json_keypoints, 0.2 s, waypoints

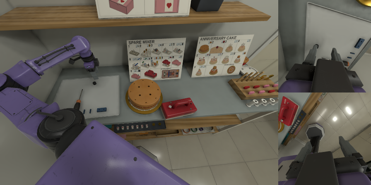R 341 -319 375, 0 0 -100, 0 -100 0, 94. L 380 538 138, 0 0 -100, -76 -65 0, 50. Base. Head 31 55. Camera 112 37 624, 49 29 -82, 52 -86 0
{"right": {"points": [341.0, -319.1, 495.2, 341.1, -262.0, 375.2, 341.1, -376.0, 375.2]}, "left": {"points": [379.7, 538.5, 257.7, 353.4, 515.2, 137.8, 406.4, 560.8, 137.6]}, "base": [0.0, 0.0, 0.000], "head": [0.541, 0.962]}

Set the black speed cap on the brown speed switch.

{"right": {"points": [341.2, -319.0, 495.1, 341.2, -261.9, 375.1, 341.2, -375.9, 375.1]}, "left": {"points": [372.8, 593.4, 219.6, 346.8, 570.8, 99.4, 399.9, 616.3, 99.7]}, "head": [0.539, 0.962]}
